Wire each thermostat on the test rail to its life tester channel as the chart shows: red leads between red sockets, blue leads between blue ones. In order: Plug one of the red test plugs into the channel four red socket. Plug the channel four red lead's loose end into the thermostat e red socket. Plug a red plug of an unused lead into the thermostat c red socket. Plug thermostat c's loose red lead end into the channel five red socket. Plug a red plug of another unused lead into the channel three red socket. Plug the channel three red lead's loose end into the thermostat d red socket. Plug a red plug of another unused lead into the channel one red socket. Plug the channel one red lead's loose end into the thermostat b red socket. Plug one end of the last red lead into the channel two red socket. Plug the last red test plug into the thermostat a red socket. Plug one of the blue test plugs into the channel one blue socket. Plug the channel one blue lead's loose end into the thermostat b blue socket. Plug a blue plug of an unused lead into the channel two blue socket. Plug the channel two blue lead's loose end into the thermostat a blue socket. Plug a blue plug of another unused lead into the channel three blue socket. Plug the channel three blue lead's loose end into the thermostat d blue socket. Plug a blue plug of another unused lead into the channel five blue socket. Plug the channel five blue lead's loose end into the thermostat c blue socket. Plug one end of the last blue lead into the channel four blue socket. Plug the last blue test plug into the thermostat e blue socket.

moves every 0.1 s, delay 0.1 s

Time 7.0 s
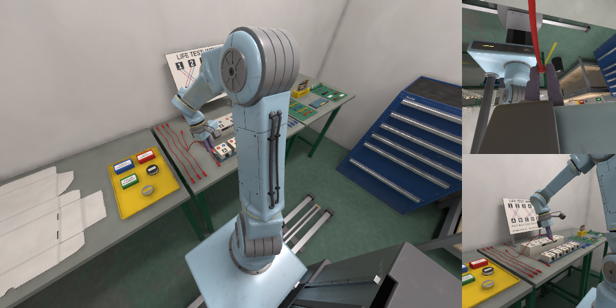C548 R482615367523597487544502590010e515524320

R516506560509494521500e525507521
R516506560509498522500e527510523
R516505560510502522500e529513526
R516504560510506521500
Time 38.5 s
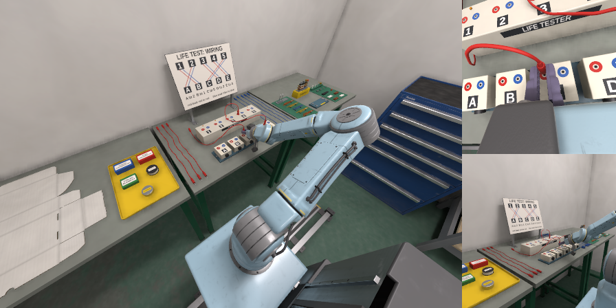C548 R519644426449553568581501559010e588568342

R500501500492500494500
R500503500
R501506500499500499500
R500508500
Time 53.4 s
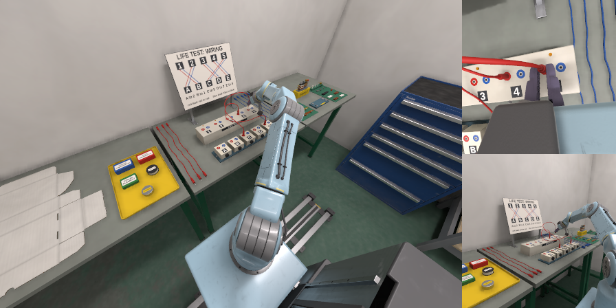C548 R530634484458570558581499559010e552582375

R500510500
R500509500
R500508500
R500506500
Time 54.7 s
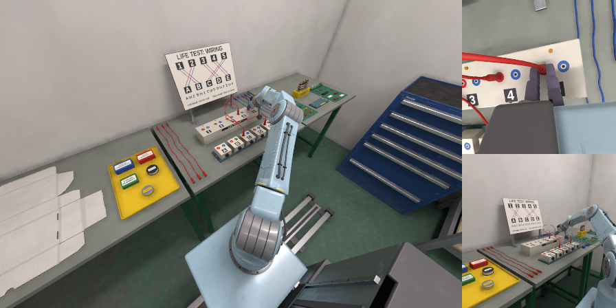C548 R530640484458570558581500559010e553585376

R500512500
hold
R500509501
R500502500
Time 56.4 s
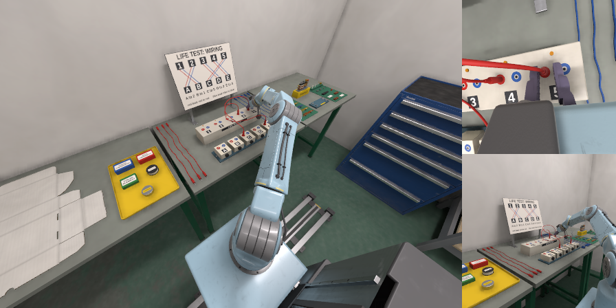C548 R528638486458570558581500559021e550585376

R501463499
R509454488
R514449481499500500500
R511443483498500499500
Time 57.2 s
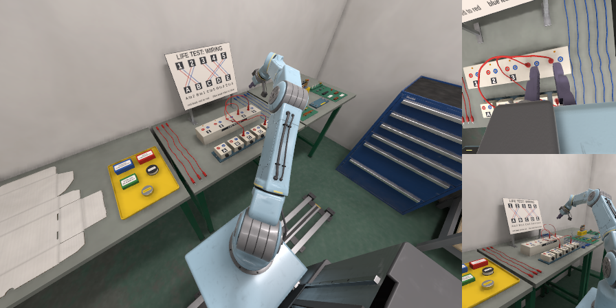C548 R526598471462578551580500560021e544559364

R462496451486500490500
R461502449484500489500
R460503448482500487500
R460503447481500486500e467481483
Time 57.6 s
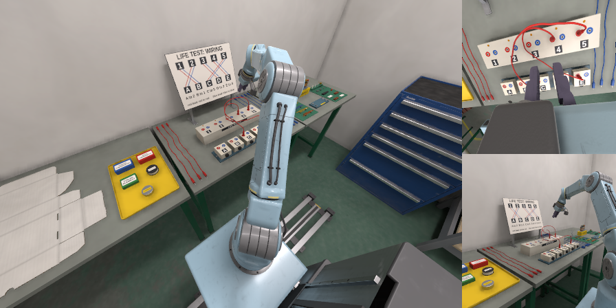C548 R509597449477592531581500559021e530543352

R461504448481500486500
R461507447479499485500
R461510447479499485500
R463515449479500485500
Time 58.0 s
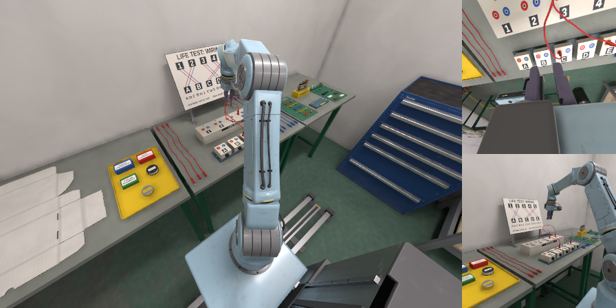C548 R492600426497600503581500559021e516539347

R463519449479500485500
R463525451479500485500
R464527451479500485500
R466528453481499486500
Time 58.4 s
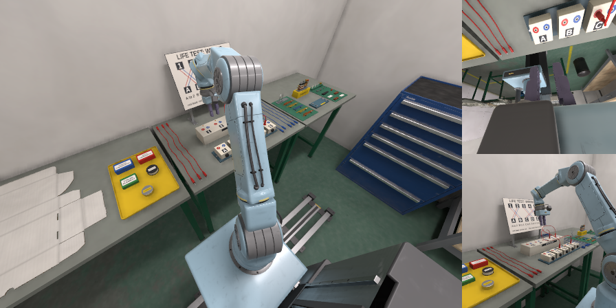C548 R477609404519594473581500558021e502541348

R466530454482499487500
R466533456484500488500
R468537459485500489500
R475543466488500492500e477524515
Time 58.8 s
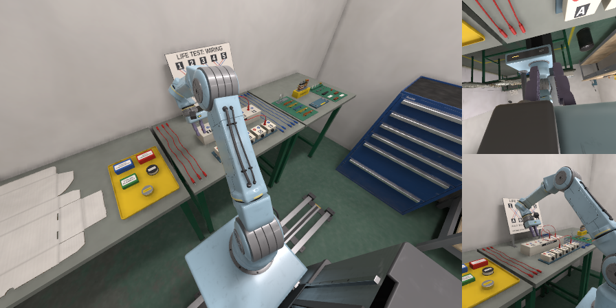C548 R462623385535580452581499558021e489548351

R482549473490500493500
R493545479493500495500
R500539482496500497500
R506530486
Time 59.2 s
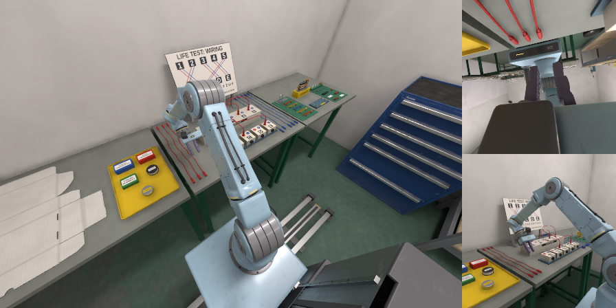C548 R458643375541571443581499558021e482558357

R506521490
R504511494
hold
hold
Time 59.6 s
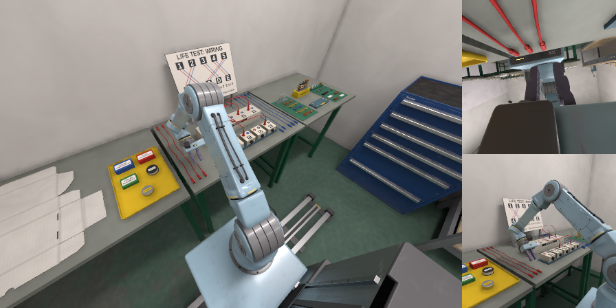C548 R460649372541571443581499558021e482559357

hold
R500500500
R501501499
R506507493
R510514487
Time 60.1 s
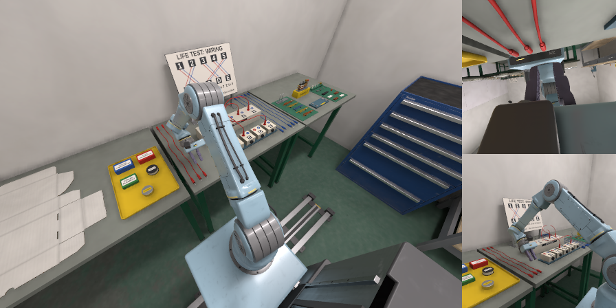C548 R461650371541571443581499558021e482559357

R512517485499499500500
R512518485
R510516487
R507514491
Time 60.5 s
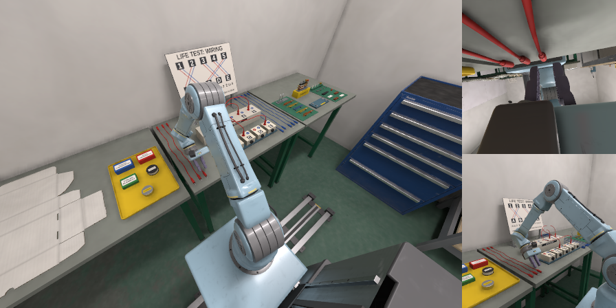C548 R466658364542571443581500559021e483559358

R505511494
R503508496
R501505498
hold
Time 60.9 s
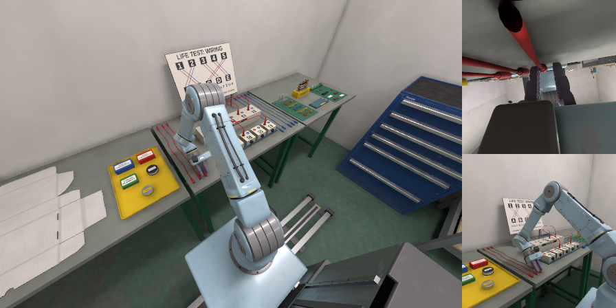C548 R467661363542571443581500559021e482561359

R500501500500500500490
R500501500500500500479
hold
hold
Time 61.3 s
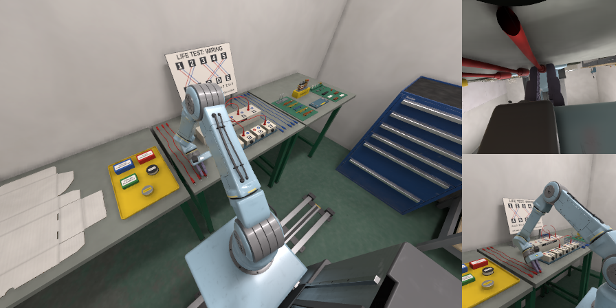C548 R467661363542571443581500559011e482561359

hold
hold
R501489498
R502475496501500501500
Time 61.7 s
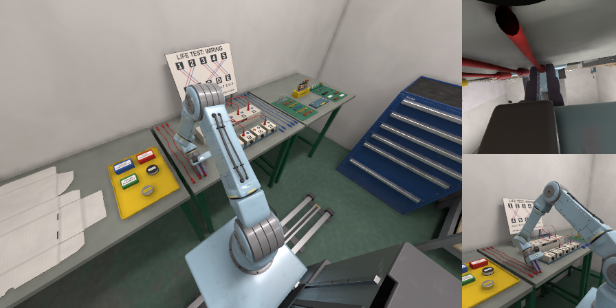C548 R468660362542570443581500559010e483559358

R503462495501500502500
R504456496501500503500
R508451497502500507500
R514447500503500511500
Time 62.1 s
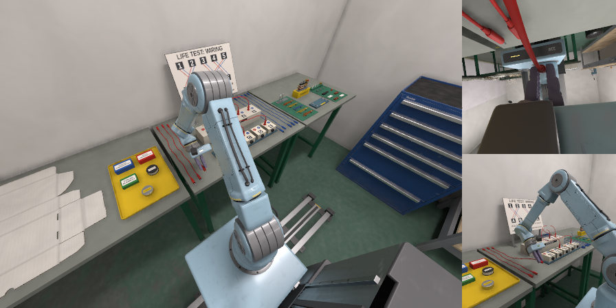C548 R470641360537575445581503559010e491545347

R522450507505501515500
R529456515506502517500
R536464521507503519500
R539471526508504520500
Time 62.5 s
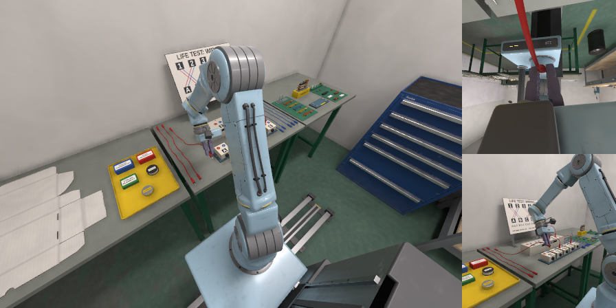C548 R482621366515586452579519558010e508531333

R541474530510505520500
R539475533512506520500
R533476540514507519500
R525476547516507517500
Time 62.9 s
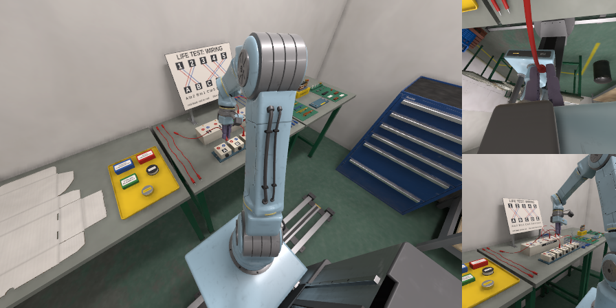C548 R498610381484593468576532556010e521526326

R514479554518508515500
R504482558519508513500
R496485562521508510500
R491486562522508508500
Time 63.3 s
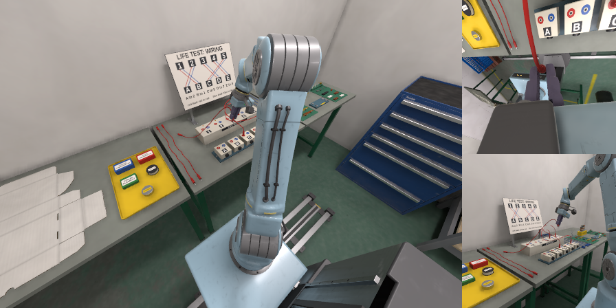C548 R502601406464593498576531557010e526528330

R489487562523507506500
R489488563524506504500
R489490564523504503500
R490494562522503503500
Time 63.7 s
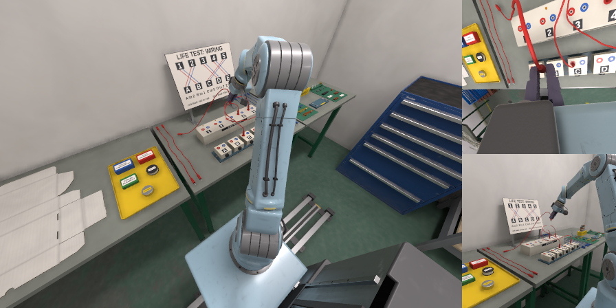C548 R498595434459585532579516559010e526533339

R490507559520503502500e505520529
R490522552517502501500e506524531
R493539536513501501500
R495552519510500501500
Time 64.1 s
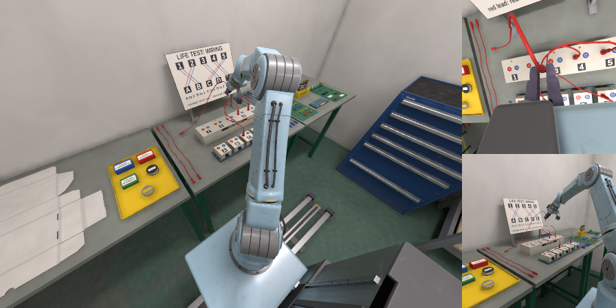C548 R495604456458573553580502560010e529543351

R497553507506501501500
R497550501
R497543499500500500500
R499534499
